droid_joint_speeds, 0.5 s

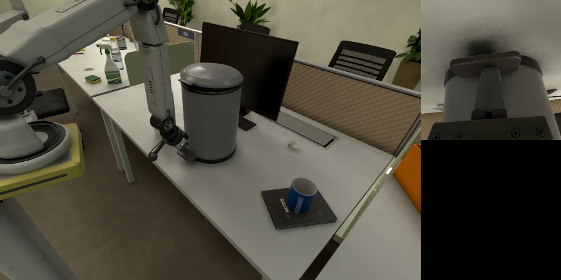R joints -25 65 117 2 -27 5, 477 168 55, 40 17 -90, -32 95 4, 0. Camera 256 -460 606, 37 71 -60, 89 -46 1

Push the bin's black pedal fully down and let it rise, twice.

[0.00, 0.05, -0.03, 0.00, -0.02, 0.00, 1.00]
